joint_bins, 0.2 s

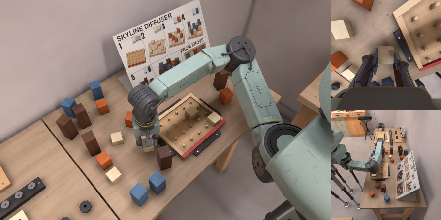R joints 29 107 -80 119 -70 90 -61, 568 226 918, 0 1 -100, -47 -88 -1, 39. Torso joints 617. Base. Camera 168 457 1749, 46 -36 -81, -62 -79 0

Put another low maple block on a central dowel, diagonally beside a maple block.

133 125 134 131 129 133 100 63 128 128 128 128
